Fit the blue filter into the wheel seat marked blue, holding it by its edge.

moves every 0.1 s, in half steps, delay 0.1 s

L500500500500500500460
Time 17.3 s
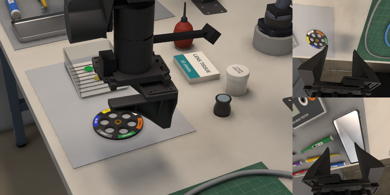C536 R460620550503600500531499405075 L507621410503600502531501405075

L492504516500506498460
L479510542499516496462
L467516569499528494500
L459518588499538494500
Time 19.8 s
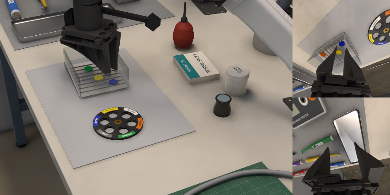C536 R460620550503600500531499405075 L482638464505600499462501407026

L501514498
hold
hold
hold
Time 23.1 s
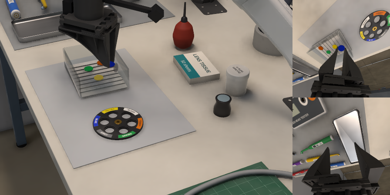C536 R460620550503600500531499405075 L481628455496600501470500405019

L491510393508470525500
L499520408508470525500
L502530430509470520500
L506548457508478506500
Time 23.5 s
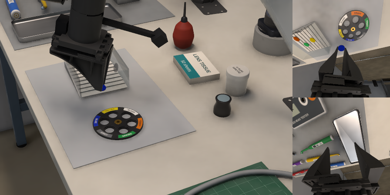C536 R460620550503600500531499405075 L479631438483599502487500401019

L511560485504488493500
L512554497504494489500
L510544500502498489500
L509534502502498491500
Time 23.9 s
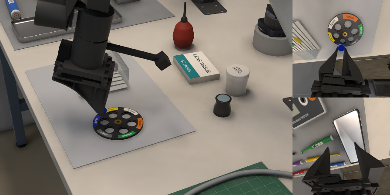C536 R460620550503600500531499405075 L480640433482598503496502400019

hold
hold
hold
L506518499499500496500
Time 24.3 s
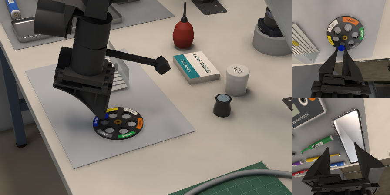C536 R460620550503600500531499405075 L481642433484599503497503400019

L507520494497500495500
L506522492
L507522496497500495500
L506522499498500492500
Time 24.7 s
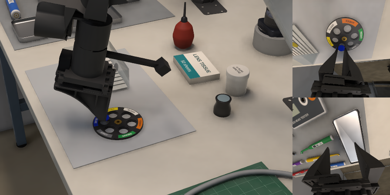C536 R460620550503600500531499405075 L481643433486599502496501400019

L505522495
L503520497
hold
hold
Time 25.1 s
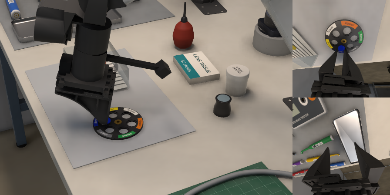C536 R460620550503600500531499405075 L482644432487599502497501400019

L496486499499500504500
L488462501499500513500
L485462508501500520500
L487470515503500522500
L492480516504502518500
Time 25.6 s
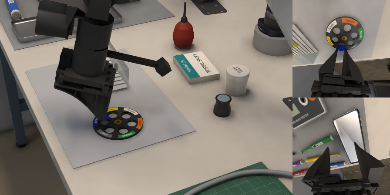C536 R460620550503600500531499405075 L481642433482598502496501400019

L493486514
hold
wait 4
L503508497498500499500
L505520488492498494500
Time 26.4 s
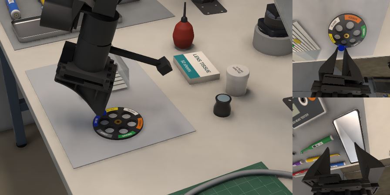C536 R460620550503600500531499405075 L480641434477597503496502400019

L506526490
L507528496496500493500
L508530500498500492500
L508534498498500490500
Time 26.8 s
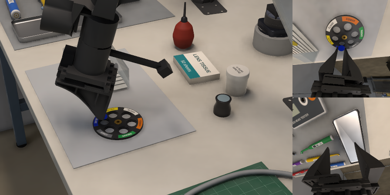C536 R460620550503600500531499405075 L480643433479598500496499400019

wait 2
L504516499
hold
L504516499499500496500
L506510501
L507504503
L508502500
L510502500501500494500
hold
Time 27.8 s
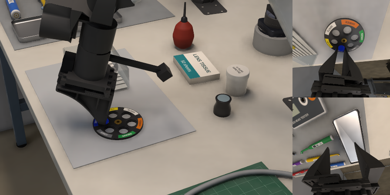C536 R460620550503600500531499405075 L481645432481598500496499400019

hold
hold
L504502501500500498504
hold
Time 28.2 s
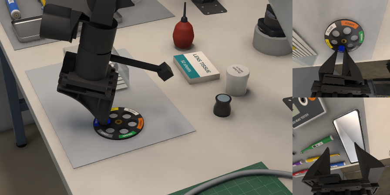C536 R460620550503600500531499405075 L482645433482598500496499400019

L504502501
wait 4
L499462502500500500507
L496422501500500502500
L498390490500496502500
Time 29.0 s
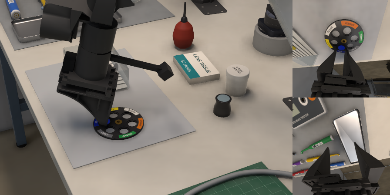C536 R460620550503600500531499405075 L482644433483599500496500400030

L509382477501492498540
L532408451502480483540
L550444424501470471522
L557474421502468467500
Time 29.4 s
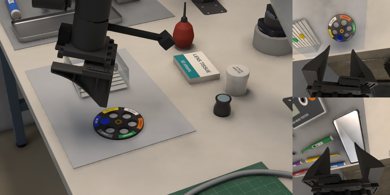C536 R460620550503600500531499405075 L485625427490599499503500400075

L554492434501472471500
L536500461502482481500
hold
L502502491
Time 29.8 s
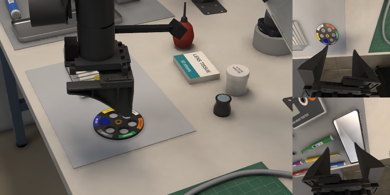C536 R460620550503600500531499405075 L493622417505600500517500401075

hold
hold
hold
hold
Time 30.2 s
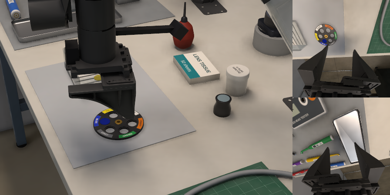C536 R460620550503600500531499405075 L494622416505600501518500402075

hold
hold
hold
hold
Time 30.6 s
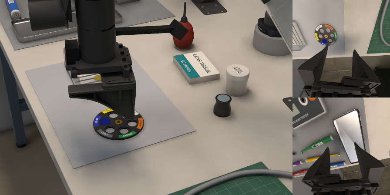C536 R460620550503600500531499405075 L494622416505600501518500402075

done
